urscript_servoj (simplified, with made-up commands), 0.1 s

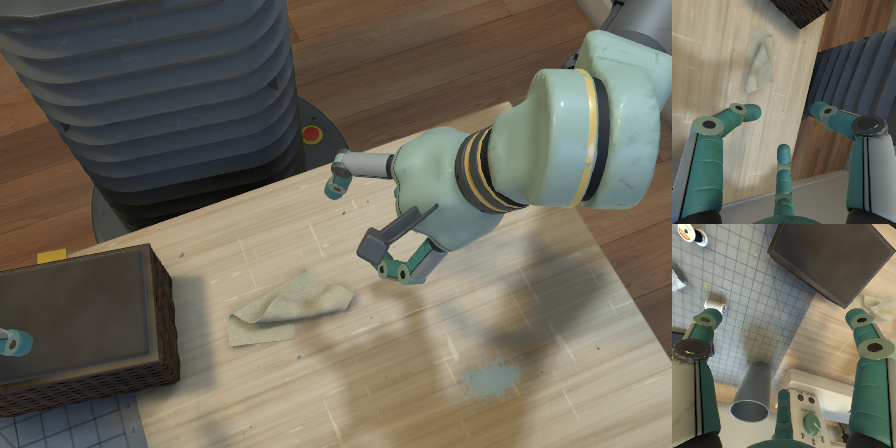R joints 98 23 -83 71 138 -126 3, 593 -145 229, 0 0 -100, 0 100 0, 142, tips 0 -82 147, 71 41 147, -71 41 147. L joints 81 47 -77 95 -101 112 -111, 446 185 154, -33 -41 -85, -46 -71 53, 63, tips 0 43 147, 33 -19 147, -33 -19 147. Torso joints 291. Camera 705 99 691, -43 8 -90, 22 97 -2
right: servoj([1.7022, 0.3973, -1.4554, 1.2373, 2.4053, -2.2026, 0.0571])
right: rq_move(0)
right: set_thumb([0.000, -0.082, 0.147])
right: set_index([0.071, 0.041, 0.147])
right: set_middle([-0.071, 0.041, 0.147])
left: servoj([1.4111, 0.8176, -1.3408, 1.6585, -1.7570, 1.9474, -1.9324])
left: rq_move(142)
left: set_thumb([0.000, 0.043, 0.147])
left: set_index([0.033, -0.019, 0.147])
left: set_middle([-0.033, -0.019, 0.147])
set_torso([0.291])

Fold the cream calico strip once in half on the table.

left: servoj([1.3647, 0.7612, -1.3675, 1.5307, -1.6898, 1.9698, -2.1737])
left: rq_move(175)
left: set_thumb([0.000, 0.034, 0.145])
left: set_index([0.019, -0.011, 0.142])
left: set_middle([-0.019, -0.011, 0.142])
